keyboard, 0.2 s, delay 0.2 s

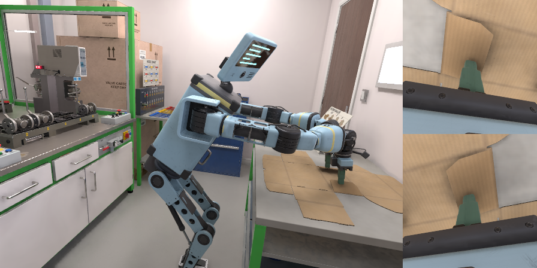R 659 451 981, 14 99 -3, -21 0 -98, 0. L 697 451 1173, 13 99 -3, -21 -1 -98, 0. Base. Camera 485, 2 26 96, 100 -6 0

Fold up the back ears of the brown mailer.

R> f2 w1 L> f3
